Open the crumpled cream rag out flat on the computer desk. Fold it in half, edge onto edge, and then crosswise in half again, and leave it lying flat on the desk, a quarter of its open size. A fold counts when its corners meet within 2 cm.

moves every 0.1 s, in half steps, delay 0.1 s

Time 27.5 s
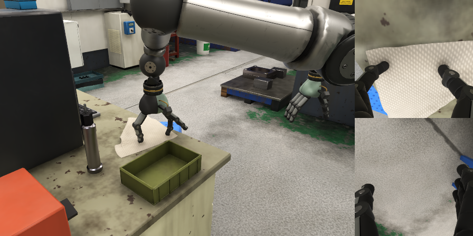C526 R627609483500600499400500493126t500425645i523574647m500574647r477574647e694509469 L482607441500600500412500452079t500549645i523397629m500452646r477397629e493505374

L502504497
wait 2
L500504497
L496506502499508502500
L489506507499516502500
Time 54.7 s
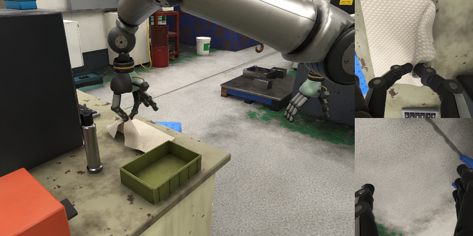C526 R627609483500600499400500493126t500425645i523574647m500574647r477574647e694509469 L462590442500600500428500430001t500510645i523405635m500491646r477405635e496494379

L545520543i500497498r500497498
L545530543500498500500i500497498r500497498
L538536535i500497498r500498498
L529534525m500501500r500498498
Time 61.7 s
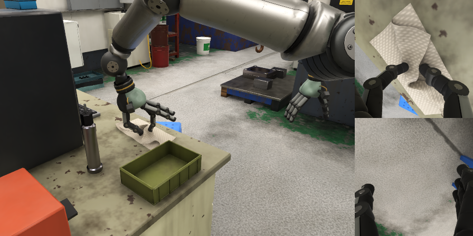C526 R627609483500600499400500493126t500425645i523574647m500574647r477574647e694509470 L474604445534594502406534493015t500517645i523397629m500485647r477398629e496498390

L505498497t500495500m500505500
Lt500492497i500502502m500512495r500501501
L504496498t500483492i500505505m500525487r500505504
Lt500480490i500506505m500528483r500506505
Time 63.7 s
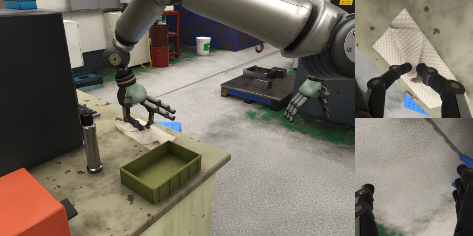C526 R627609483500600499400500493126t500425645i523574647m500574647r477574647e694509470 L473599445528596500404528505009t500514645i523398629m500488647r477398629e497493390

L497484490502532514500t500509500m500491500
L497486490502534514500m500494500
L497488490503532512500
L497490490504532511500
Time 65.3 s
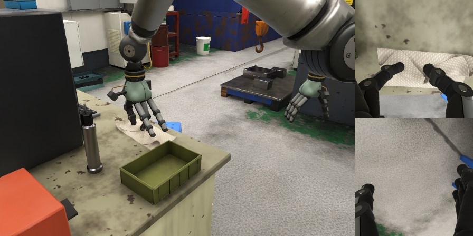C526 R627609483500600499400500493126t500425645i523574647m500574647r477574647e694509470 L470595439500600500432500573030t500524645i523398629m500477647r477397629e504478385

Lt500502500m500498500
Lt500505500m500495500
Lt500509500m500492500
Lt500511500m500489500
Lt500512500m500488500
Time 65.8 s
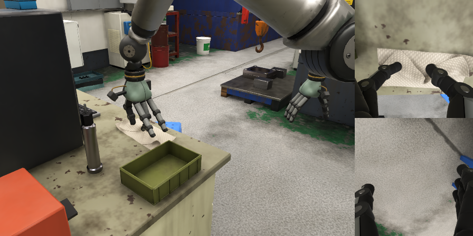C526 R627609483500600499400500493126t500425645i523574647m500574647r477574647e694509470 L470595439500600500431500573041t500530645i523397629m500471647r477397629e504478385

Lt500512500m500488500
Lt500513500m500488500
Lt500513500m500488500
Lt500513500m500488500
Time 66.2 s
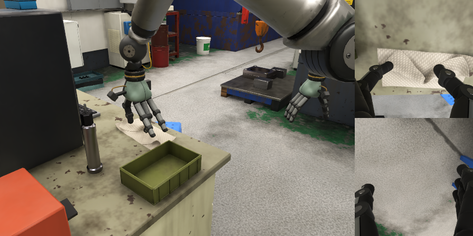C526 R627609483500600499400500493126t500425645i523574647m500574647r477574647e694509470 L470595439500600500431500573069t500543645i523397629m500457647r477397629e504478385

Lt500513500m500488500
Lt500513500m500489500
Lt500514499m500489499
Lt500512499m500489499
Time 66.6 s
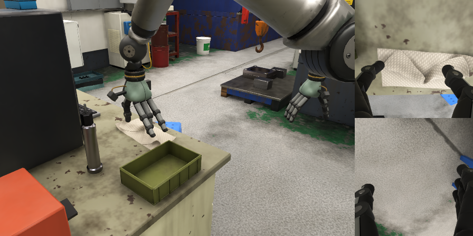C526 R627609483500600499400500493126t500425645i523574647m500574647r477574647e694509470 L470595439500600500431500573097t500558646i523397629m500443647r477397629e504478385

Lt500511500m500488500
Lt500509501m500488500
Lt500509500
hold
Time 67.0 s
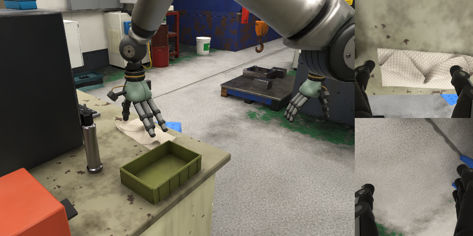C526 R627609483500600499400500493126t500425645i523574647m500574647r477574647e694509470 L470595439500600500431500573126t500571646i523397629m500428647r477397629e504478385

hold
L502504497t500496499m500503500
L502512497m500505500
L501516498498500499500m500505500
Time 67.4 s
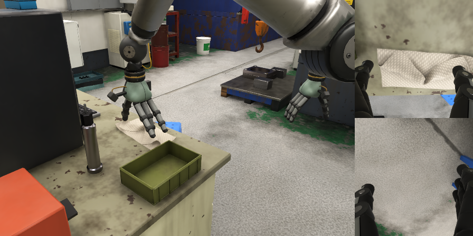C526 R627609483500600499400500493126t500425645i523574647m500574647r477574647e694509470 L470596439500600500431500573126t500572645i523397629m500428647r477397629e504478385

L503516500498502499500t500496500m500505500
L503518500t500496500m500505500
L504522498t500494502i500501501m500510502r500501501
L502526497t500501500i500500499m500501500r500499500
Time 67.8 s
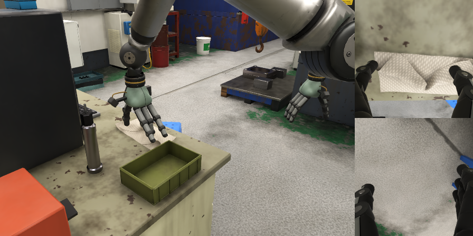C526 R627609483500600499400500493126t500425645i523574647m500574647r477574647e694509470 L470600439501600499432501573115t500567645i523398629m500435647r477397629e503481386

L501528498t500500501m500501500
L501518498t500492502i500501501m500514502r500504503
Lt500500499i500498498m500498499r500501501
Lt500500499r500498498
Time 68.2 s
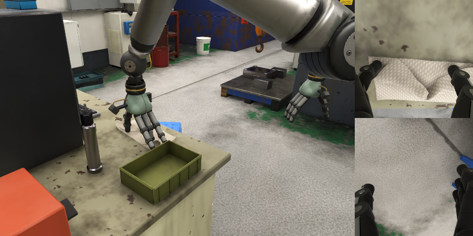C526 R627609483500600499400500493126t500425645i523574647m500574647r477574647e694509470 L470606439501600499432501573103t500564647i523401632m500443648r477401632e501484387

L501496498i500496497r500496496
hold
L501502498r500497497
L501504498i500499499
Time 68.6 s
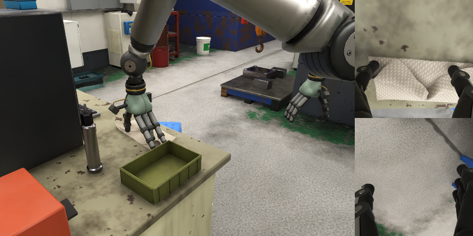C526 R627609483500600499400500493126t500425645i523574647m500574647r477574647e694509470 L470606439501600499432501573112t500566645i523398630m500436647r477401632e501484387

L501506498
L501506498
hold
Lr500496496
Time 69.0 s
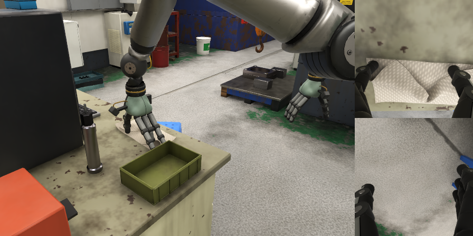C526 R627609483500600499400500493126t500425645i523574647m500574647r477574647e694509470 L470607439501600499432501573113t500566645i523397629m500435646r477400631e500485388

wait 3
L502504497m500501501
hold
hold
L502506497
Lt500501499
hold
Lm500502501
hold
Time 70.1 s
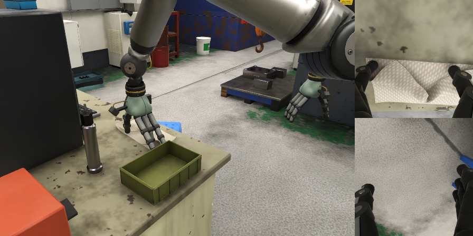C526 R627609483500600499400500493126t500425645i523574647m500574647r477574647e694509470 L470607439501600499432501573114t500566644i523397629m500434647r477400631e500486388

L509504505
L520506520500498500500m500503501
L528506532502496501500t500500501
L532506537502496501500m500504501
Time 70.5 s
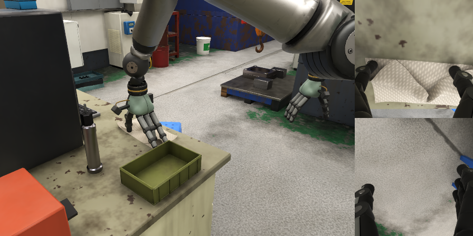C526 R627609483500600499400500493126t500425645i523574647m500574647r477574647e694509470 L472607442501600499431502573116t500567644i523397629m500434647r477400631e500486389

L533506539500496500500t500499501m500505501
L534506542500494500500
L534506542500494500500m500505501
L535506540501496498500t500498501
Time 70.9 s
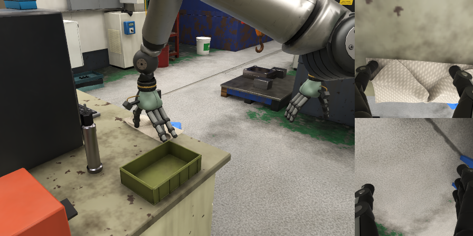C526 R627609483500600499400500493126t500425645i523574647m500574647r477574647e694509470 L478607451501600499429501570115t500567645i523397629m500435646r477400631e501487395

L533506539501496498500
L533506539500496500500
L530506536500496500500t500497501
L528506532500496500500
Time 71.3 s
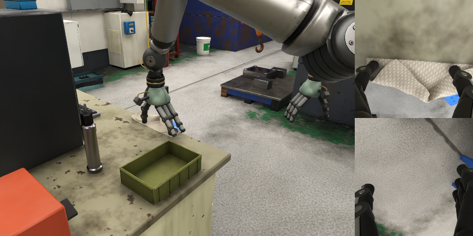C526 R627609483500600499400500493126t500425645i523574647m500574647r477574647e694509470 L484607460500600499426501568114t500567645i523397629m500435646r477400631e502488401

L521506522
L511506509501498498500
Lt500497501
hold
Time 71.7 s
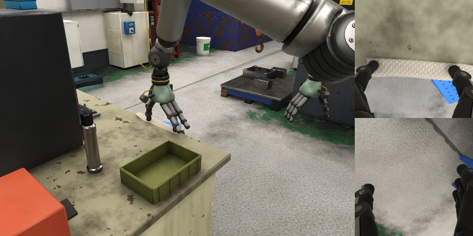C526 R627609483500600499400500493126t500425645i523574647m500574647r477574647e694509470 L487607464501600499425501566113t500566645i523397629m500436646r477400631e503489405

hold
hold
Lm500504501
hold
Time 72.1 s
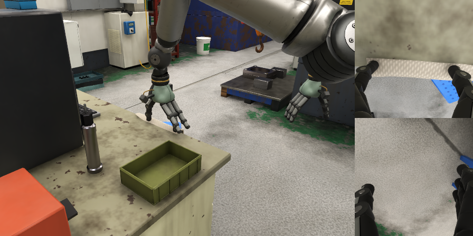C526 R627609483500600499400500493126t500425645i523574647m500574647r477574647e694509470 L487607464501600499425501566113t500566645i523397629m500435646r477400631e503489405

hold
hold
hold
hold
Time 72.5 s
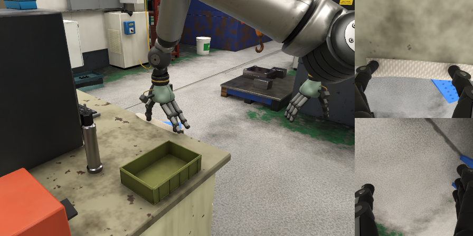C526 R627609483500600499400500493126t500425645i523574647m500574647r477574647e694509470 L487607464501600499425501566113t500566645i523397629m500435646r477400631e503489405

Lt500497500
hold
hold
hold
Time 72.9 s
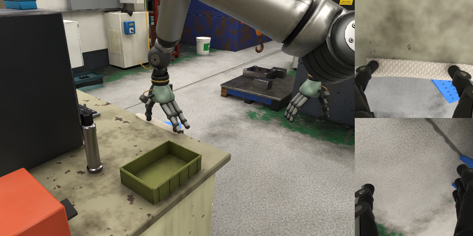C526 R627609483500600499400500493126t500425645i523574647m500574647r477574647e694509470 L487607464501600499425501566113t500566645i523397629m500435646r477400631e503489405

Lt500498501
hold
hold
hold
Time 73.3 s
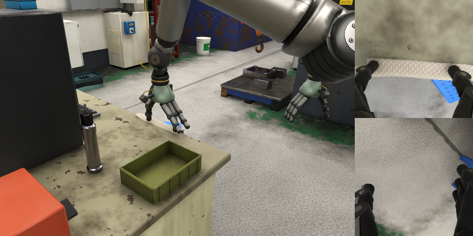C526 R627609483500600499400500493126t500425645i523574647m500574647r477574647e694509470 L487607464501600499425501566113t500566645i523397629m500435646r477400631e503489405

hold
Lm500504502
hold
hold
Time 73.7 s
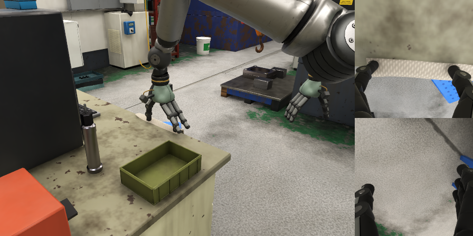C526 R627609483500600499400500493126t500425645i523574647m500574647r477574647e694509470 L487607464501600499425501566113t500566645i523397629m500435647r477400631e503489405

hold
Lt500499501m500505501
hold
hold
Lm500504501
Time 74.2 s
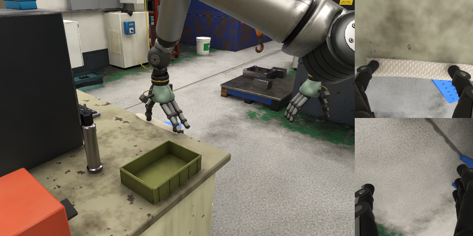C526 R627609483500600499400500493126t500425645i523574647m500574647r477574647e694509470 L487607464501600499425501566113t500566645i523397629m500436647r477400631e503489405

hold
L501506496
L490506484t500499500
L473506469
L464506459
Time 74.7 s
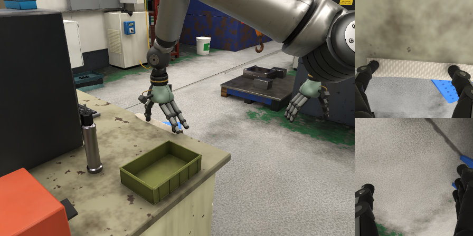C526 R627609483500600499400500493126t500425645i523574647m500574647r477574647e694509470 L485607463501600499425501566113t500566645i523397629m500436647r477400631e503489404

L460506456
L460506456
L459506458m500503500
L461506459
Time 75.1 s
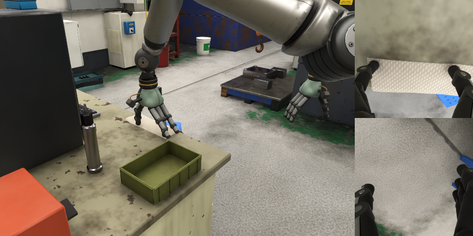C526 R627609483500600499400500493126t500425645i523574647m500574647r477574647e694509470 L477607455502600500425501566113t500566645i523397629m500436647r477400631e501489398

L461506462499504502500
L468506470497514500500
L476506479497524500500
L481506482500532500500m500502501
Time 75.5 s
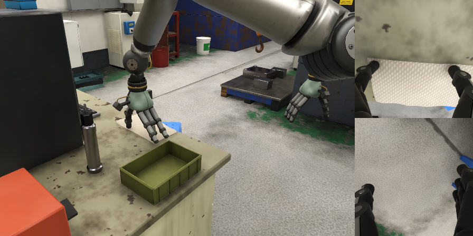C526 R627609483500600499400500493126t500425645i523574647m500574647r477574647e694509470 L469607448501600499430501571112t500566645i523397629m500437646r477400631e500489394

L481506485498536499500
L478506486498538499500
L480506487499538502500m500502501
L481506488499538502500
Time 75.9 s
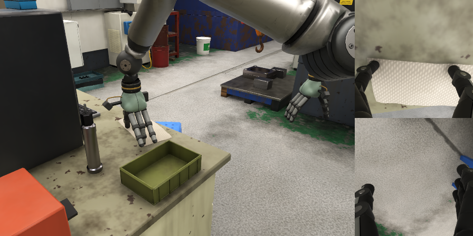C526 R627609483500600499400500493126t500425645i523574647m500574647r477574647e694509470 L465607446501600499451501587112t500566645i523397629m500436647r477400631e501488396

L485506490498538499500m500502501
L486506492498538499500m500502501
L486506492500540500500
L489506494500540500500
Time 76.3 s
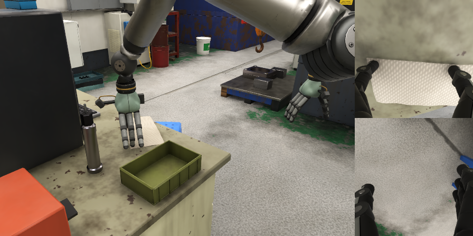C526 R627609483500600499400500493126t500425645i523574647m500574647r477574647e694509470 L461607445500600499476501597113t500566645i523397629m500435647r477400631e502487398

L491506495498538499500
L494506498498538499500
L496506499500540500500
L499506502499540502500
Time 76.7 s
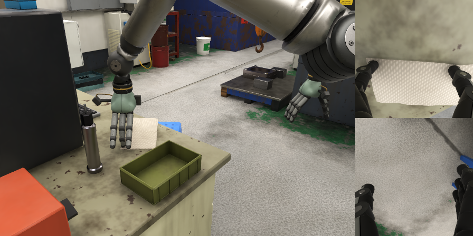C526 R627609483500600499400500493126t500425645i523574647m500574647r477574647e694509470 L459607445500600499504501600114t500566645i523397629m500435647r477400631e503486401

L502506504497540500500
L505506507498538499500
L507508508498538499500
L508506509498538499500
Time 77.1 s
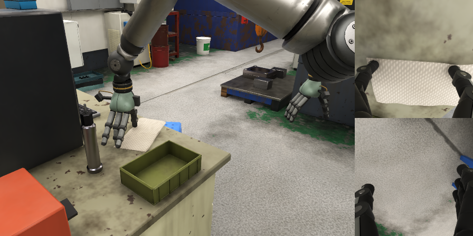C526 R627609483500600499400500493126t500425645i523574647m500574647r477574647e694509470 L458607447500600499532501595114t500566645i523397629m500435647r477400631e505485404

L511506511498540499500
L513506515499538502500m500503500
L516506518499536502500
L515506514498528499500
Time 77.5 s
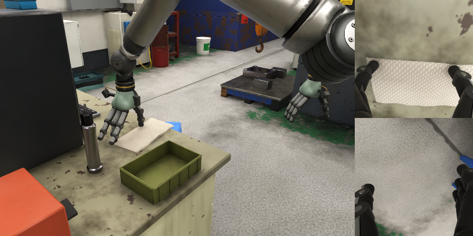C526 R627609483500600499400500493126t500425645i523574647m500574647r477574647e694509470 L460607450499600499556501583113t500566645i523397629m500436647r477400631e507484408

L511506509498520499500
L508506503499512502500
Lm500502501
L505506497
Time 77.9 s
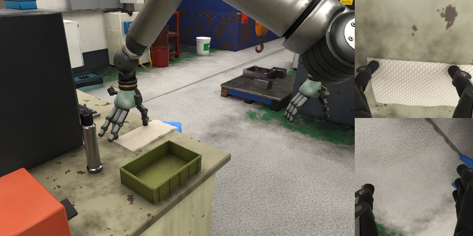C526 R627609483500600499400500493126t500425645i523574647m500574647r477574647e694509470 L461607452499600500566501575112t500566645i523397629m500436646r477400631e508484411

hold
L501498498500500500500
L506492499497500500500m500502501
L513486503495500503500t500498500m500502500r500498498
L524472508492500507500t500495500m500504500
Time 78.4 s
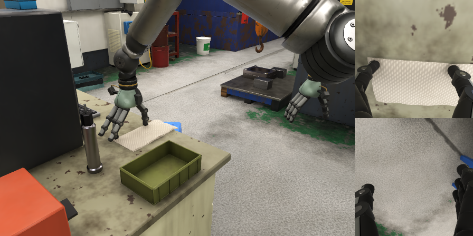C526 R626609483500600499400500493126t500425645i523574647m500574647r477574647e694509470 L462606453499600499566502575111t500565645i523397629m500437647r477400631e509483411

L530460513491500508500t500492500m500507500e528476522
L544466522486502512500t500490500m500509500r500497497e531482529
L556478529482502516500t500491500m500511500e529494541
L561486532479500517500t500493500m500511500e532502550
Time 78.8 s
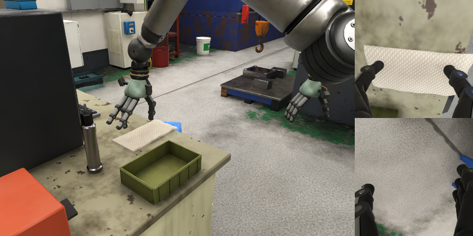C526 R627609483500600499400500493126t500425645i523574647m500574647r477574647e694509470 L469600457492599490566513574094t500557645i523397629m500445647r477401632e514478415

L563488534481500518500t500494500m500511500e534510554
L563494534482500516500t500494500m500511500e531518555
L561498532485500513500t500493500m500504500e526526554
L557506532486500512500t500492500m500504500e522534553
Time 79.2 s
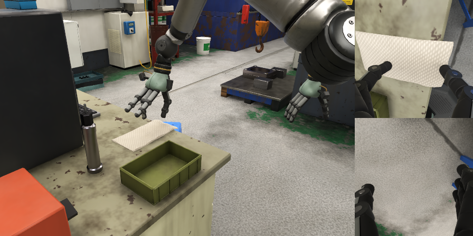C526 R627609483500600499400500493126t500425645i523574647m500574647r477574647e694509470 L482598464479595476563531571075t500551645i523397629m500458647r477401632e521479425

L552518531489500511500t500491500e519544553
L532532520492500507500t500495500i500502502m500515498r500497498e508550542
L513542505495500503500t500503500i500500499m500501500r500496497e496552528
L501546496498500503500t500501500i500500499e486552517
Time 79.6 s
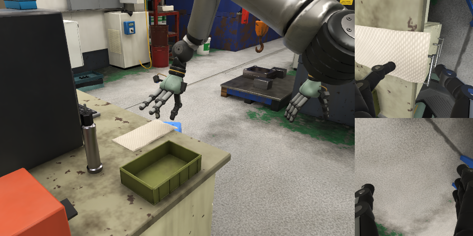C526 R627609483500600499400500493126t500425645i523574647m500574647r477574647e694509470 L490603470473591469561541568060t500543645i523398630m500466646r477400632e524487434

L496542492498500503500t500497499i500499499e484546510
L488526483e478534498
L482506478t500499500m500502500e478514486
L483490476t500498500e484498482
